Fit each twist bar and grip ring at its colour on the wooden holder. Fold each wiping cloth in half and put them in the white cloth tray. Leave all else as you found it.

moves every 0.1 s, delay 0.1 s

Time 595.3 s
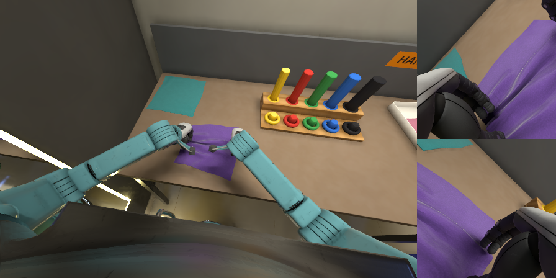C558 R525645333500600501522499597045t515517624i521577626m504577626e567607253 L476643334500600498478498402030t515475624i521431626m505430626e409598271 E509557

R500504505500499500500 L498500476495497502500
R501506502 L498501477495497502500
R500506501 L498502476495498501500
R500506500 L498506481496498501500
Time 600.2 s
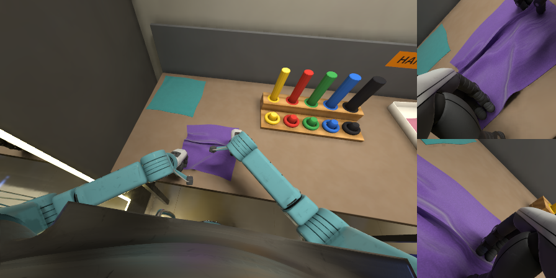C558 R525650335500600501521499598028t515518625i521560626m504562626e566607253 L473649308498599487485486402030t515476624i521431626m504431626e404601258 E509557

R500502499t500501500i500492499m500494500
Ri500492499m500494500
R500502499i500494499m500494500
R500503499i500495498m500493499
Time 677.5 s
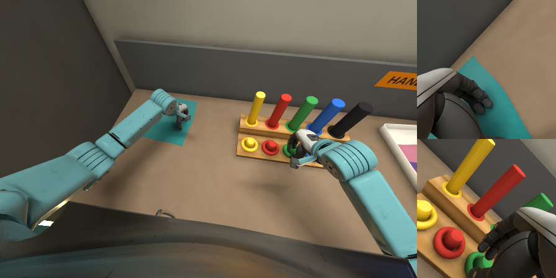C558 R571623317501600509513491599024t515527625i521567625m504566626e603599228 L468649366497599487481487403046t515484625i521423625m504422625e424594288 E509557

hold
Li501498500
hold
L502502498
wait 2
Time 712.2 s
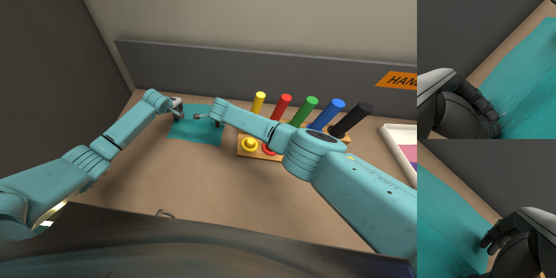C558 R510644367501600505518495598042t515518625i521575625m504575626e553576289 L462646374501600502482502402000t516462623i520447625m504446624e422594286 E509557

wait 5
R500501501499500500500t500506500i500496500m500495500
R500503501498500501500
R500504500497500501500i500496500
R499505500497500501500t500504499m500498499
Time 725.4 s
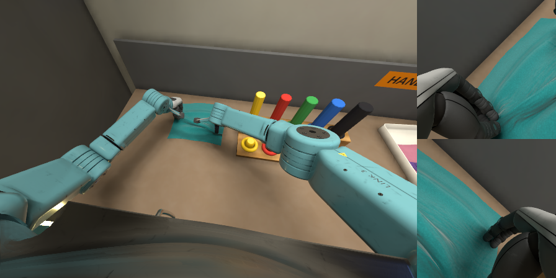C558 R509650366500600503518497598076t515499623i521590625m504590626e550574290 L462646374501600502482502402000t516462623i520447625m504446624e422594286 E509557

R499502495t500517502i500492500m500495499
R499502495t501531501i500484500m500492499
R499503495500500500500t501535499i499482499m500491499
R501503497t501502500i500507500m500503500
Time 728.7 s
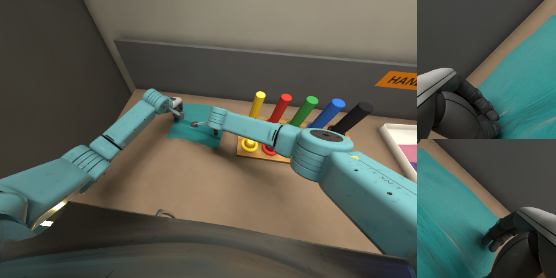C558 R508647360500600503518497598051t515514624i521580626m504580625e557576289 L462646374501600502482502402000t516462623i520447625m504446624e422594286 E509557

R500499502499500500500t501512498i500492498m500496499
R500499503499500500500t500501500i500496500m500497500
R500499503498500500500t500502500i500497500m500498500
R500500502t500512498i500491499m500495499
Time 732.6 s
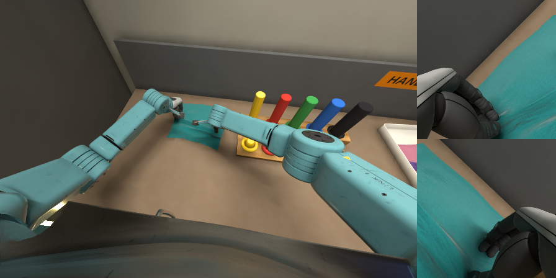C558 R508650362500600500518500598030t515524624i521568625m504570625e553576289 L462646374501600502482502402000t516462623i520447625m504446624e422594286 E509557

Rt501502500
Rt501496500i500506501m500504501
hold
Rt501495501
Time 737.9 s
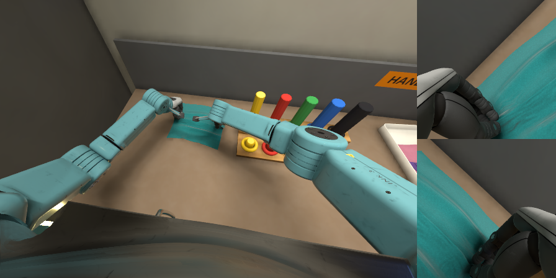C558 R509647364500600501518499598000t515532624i521545624m504545624e553575290 L462646374501600502482502402000t516462623i520447625m504446624e422594286 E509557

R500496499
R500497499
hold
R500499500
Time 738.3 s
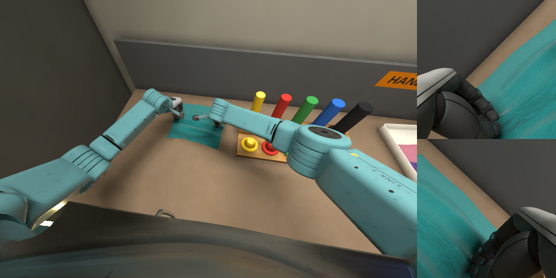C558 R509645364500600501518499598000t515532624i521545624m504545624e555574290 L462646374501600502482502402000t516462623i520447625m504446624e422594286 E509557

hold
R500500500
R500500500
R500497500501500500500 L500496499
R500492500 L500492499
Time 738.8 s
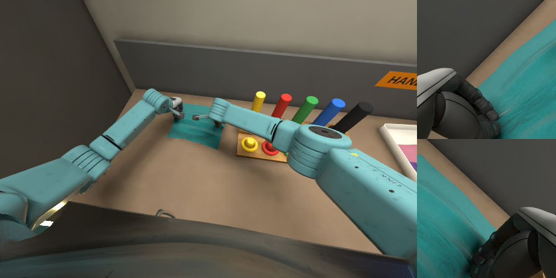C558 R509645364500600501518499598000t515532624i521545624m504545624e555574290 L462646374501600502482502402000t516462623i520447625m504446624e422594286 E509557

R500488499501500499500 L499488498
R500486499501500499500 L499486498501500500500
R500485499502500499500 L499484497
R500484499 L500484497501500500500
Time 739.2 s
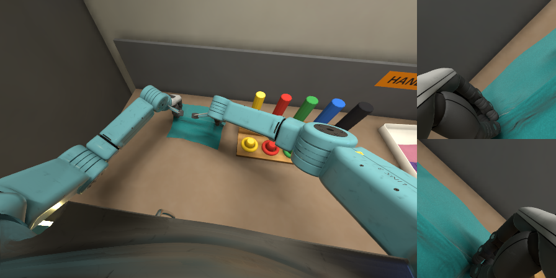C558 R509640363501600503518497598000t515532624i521545624m504545624e557573291 L462641373501600503482503402000t516462623i520447625m504446624e420594285 E509557

R500484499501500500500 L500484497501500500500
R499484498502500500500 L500484498501500500500
R499485498e507493503 L500484498501500500500
R500485498501500499500e506492504 L500484498502500499500
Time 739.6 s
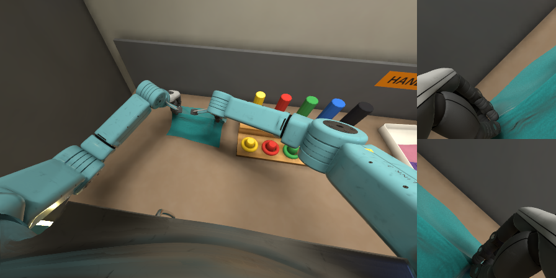C558 R509633363501600505518495598000t515532624i521545624m504545624e561571292 L462634372501600505482505402000t516462623i520447625m504446624e418593285 E509557

R500484497501500499500e506493503 L499484497
R499485497502500500500e506495502 L499484497501500500500
R499485497502501500500 L499484497502500500500
R499485496 L500484497
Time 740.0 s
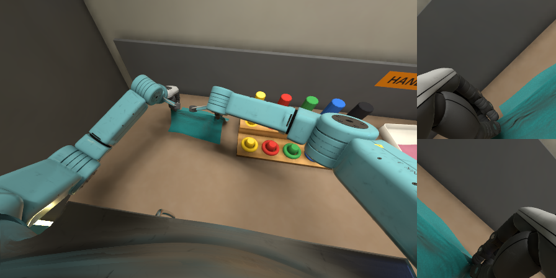C558 R508627362501600508518492598000t515532624i521545624m504545624e564569293 L462627371501600507482507402000t516462623i520447625m504446624e416593285 E509557

R499484496501500499500 L499485496501500500500
R499485496502500499500 L499484496502500500500
R500485495 L499485495
R499485494501500500500 L499485494501500499500
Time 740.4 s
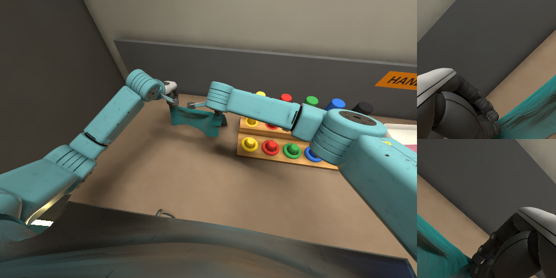C558 R508621361502599510519490598000t515532624i521545624m504545624e566567294 L462621370501600509482509402000t516462623i520447625m504446624e414592284 E509557

R499485494501500500500 L499485494502500499500
R499486495502500499500 L499485494
R499487495 L499486495501500500500
R499489495501500500500 L499488496501500500500
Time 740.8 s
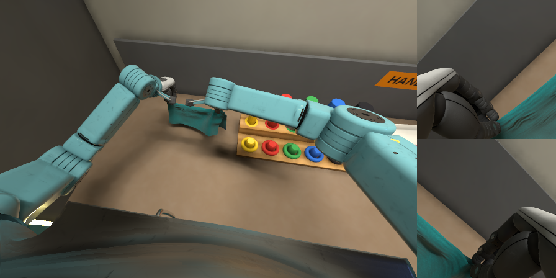C558 R508615358502599512519488597000t515532624i521545624m504545624e568565294 L461615367502599512482512402000t516462623i520447625m504446624e412592284 E509557

R499491497 L499491497
R500494498 L500494498501500500500
R500497499 L500497499
hold
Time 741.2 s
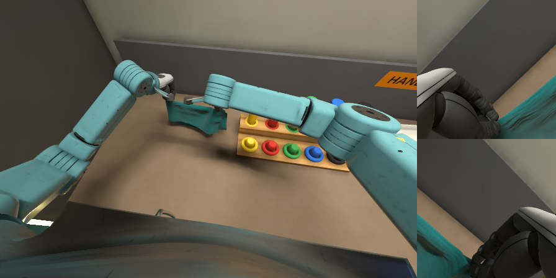C558 R508610357503599514519486597000t515532624i521545624m504545624e569564295 L461610366502599514482514403000t516462623i520447625m504446624e411591284 E509557

hold
L500500500
hold
hold
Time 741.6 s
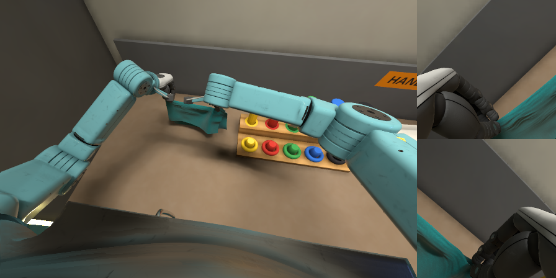C558 R508610357503599514519486597000t515532624i521545624m504545624e569564295 L461610365502599514482514403000t516462623i520447625m504446624e411591283 E509557

hold
hold
hold
hold
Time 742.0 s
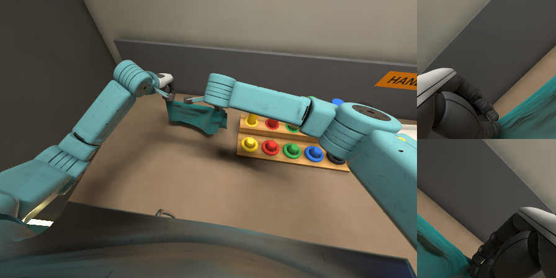C558 R508610357503599514519486597000t515532624i521545624m504545624e569564295 L461610365502599514482514403000t516462623i520447625m504446624e411591283 E509557

hold
hold
hold
hold
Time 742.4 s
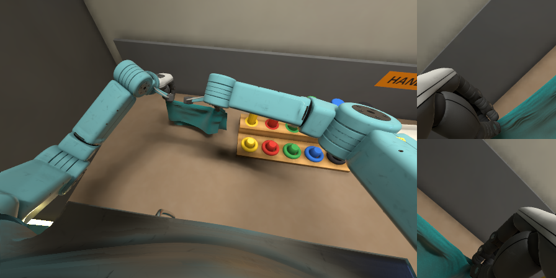C558 R508610357503599514519486597000t515532624i521545624m504545624e569564295 L461610365502599514482514403000t516462623i520447625m504446624e411591283 E509557

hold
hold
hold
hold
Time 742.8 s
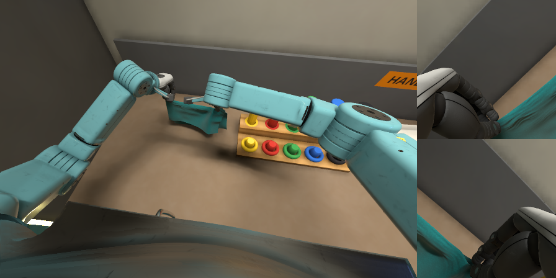C558 R508610357503599514519486597000t515532624i521545624m504545624e569564295 L461610365502599514482514403000t516462623i520447625m504446624e411591283 E509557

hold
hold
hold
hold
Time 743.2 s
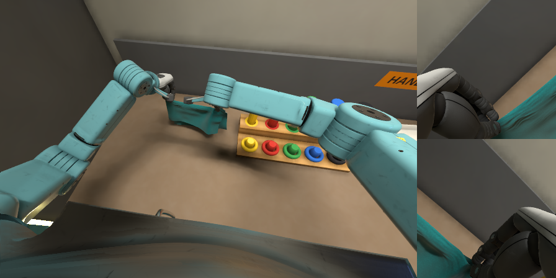C558 R508610357503599514519486597000t515532624i521545624m504545624e569564295 L461610365502599514482514403000t516462623i520447625m504446624e411591283 E509557

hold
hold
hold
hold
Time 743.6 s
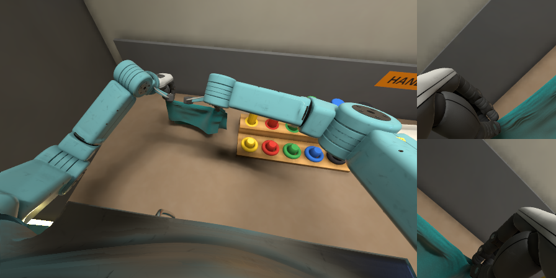C558 R508610357503599514519486597000t515532624i521545624m504545624e569564295 L461610365502599514482514403000t516462623i520447625m504446624e411591283 E509557

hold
R502498494501499500500e506498500 L501498494
R504496488e510497500 L503496487
R506493482501499499500 L505493480501499499500
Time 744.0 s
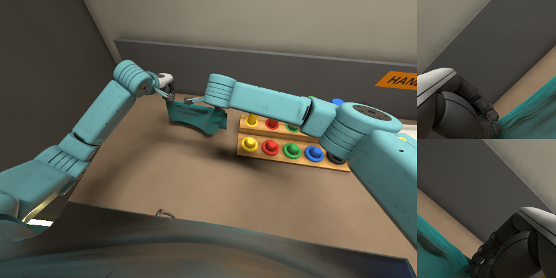C558 R508610356503599514518486597000t515532624i521545624m504545624e570564295 L461610364502599514482514403000t516462623i520447625m504446624e410591283 E509557

R507492477501499499500 L506492476
R508492475501499500500 L506492474501499500500
R509494476501499500500 L507493474501499500500
R511494477501499500500 L509494475501499500500
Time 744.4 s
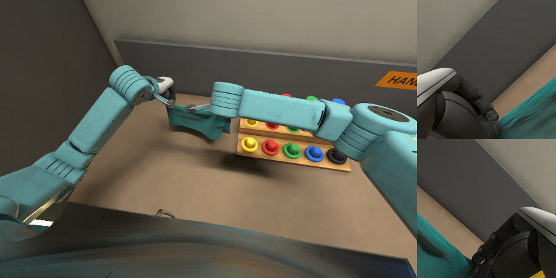C558 R511606347503599516517484597000t515532624i521545624m504545624e576563294 L464606355503599515483516403000t516462623i520447625m504446624e409593279 E509557

R512494477501498499500 L511494476501499500500
R514494478e518497494 L513495476501499500500
R516496479500499499500e519496494 L515495477501499500500
R518497481500499500500 L517496478
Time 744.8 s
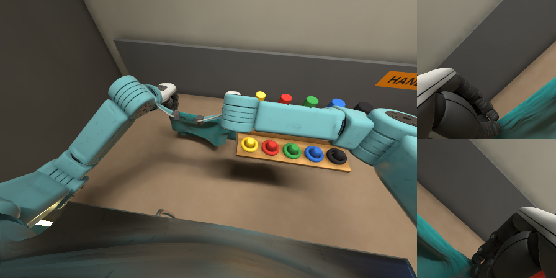C558 R516604337503598518514482597000t515532624i521545624m504545624e584564291 L469604345503598518485518403000t516462623i520447625m504446624e410596276 E509557

R519498482500499500500 L518498479500499500500
R520498483501499500500 L520497481e514505502
R521498483 L520498481501499500500e516505503
R521498483501499499500 L520498481501498500500e518506501
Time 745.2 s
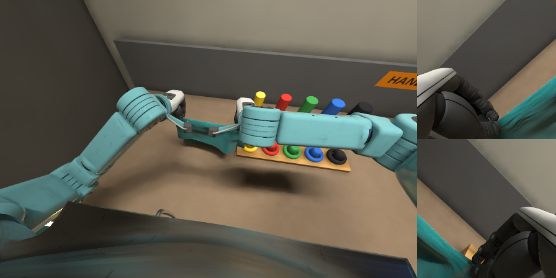C558 R524603329502598520513480597000t515532624i521545624m504545624e593564287 L476602336503598518486519403000t516462623i520447625m504446624e416599276 E509557

R520499483 L520498481
R518499485 L518498484
R516499487500499500500 L516499486500500500500
R513499490 L512499489501499500500
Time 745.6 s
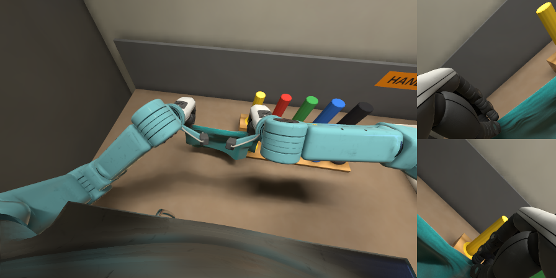C558 R533602323503598521512479597000t515532624i521545624m504545624e602563282 L485602328503598520488520403000t516462623i520447625m504446624e423601276 E509557

R509499492 L509499491
R505500496
L501500499
R500500500 L500500500
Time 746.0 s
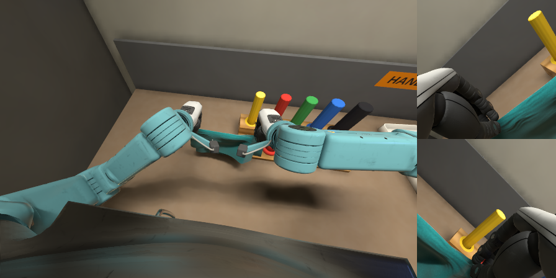C558 R537601319502598521511479597000t515532624i521545624m504545624e606563279 L489601325503598521489521403000t516462623i520447625m504446624e427602276 E509557

hold
hold
hold
hold
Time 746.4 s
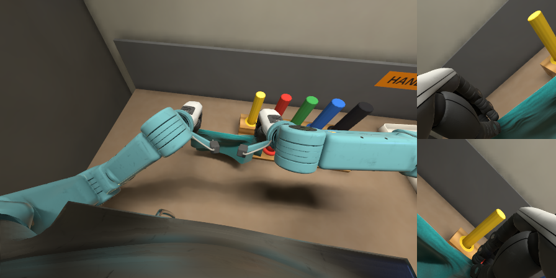C558 R537601319502598521511479597000t515532624i521545624m504545624e606563279 L489601325503598521489521403000t516462623i520447625m504446624e428602276 E509557

hold
hold
hold
hold
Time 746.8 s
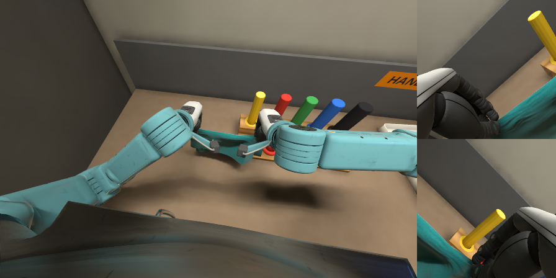C558 R537601319502598521511479597000t515532624i521545624m504545624e606563279 L489601325503598521489521403000t516462623i520447625m504446624e428602276 E509557

hold
hold
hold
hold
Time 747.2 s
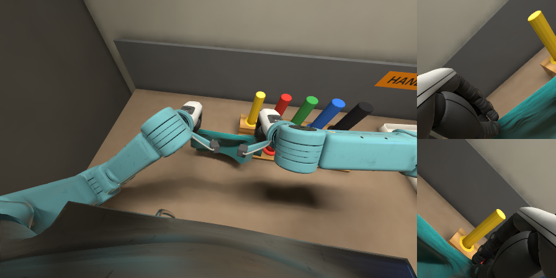C558 R537601319502598521511479597000t515532624i521545624m504545624e606563279 L489601325503598521489521403000t516462623i520447625m504446624e428602276 E509557

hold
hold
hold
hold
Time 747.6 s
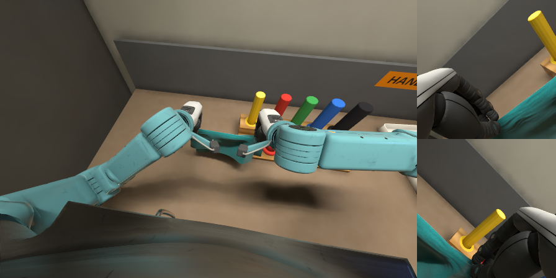C558 R537601319502598521511479597000t515532624i521545624m504545624e606563279 L489601325503598521489521403000t516462623i520447625m504446624e428602276 E509557

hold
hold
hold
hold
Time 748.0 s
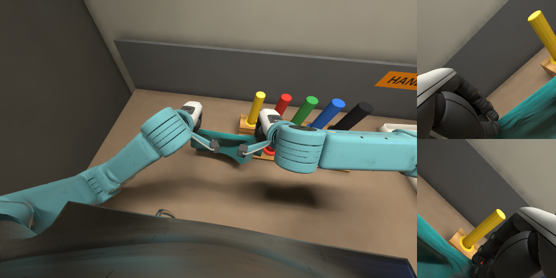C558 R537601319502598521511479597000t515532624i521545624m504545624e606563279 L489601325503598521489521403000t516462623i520447625m504446624e428602276 E509557

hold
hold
B500498500
B500494500
B499489500
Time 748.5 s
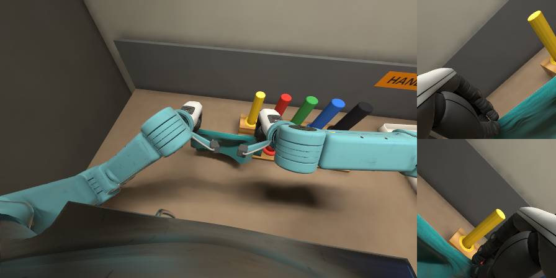C558 R537601319502598521511479597000t515532624i521545624m504545624e606563279 L489601325503598520489521403000t516462623i520447625m504446624e428602276 E509557

B499483500
B499477501
B499472501
B499467501
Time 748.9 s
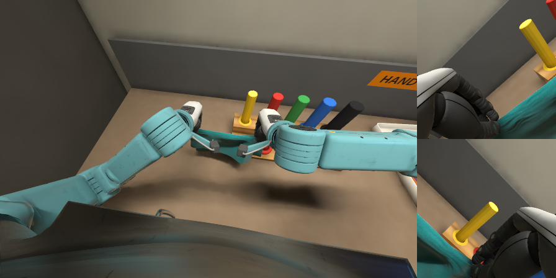C558 R537601319503598521511479597000t515532624i521545624m504545624e607563279 L489601325503598521489521403000t516462623i520447625m504446624e428602276 E509557

B498462501
B498457501
B498453501
B497448501
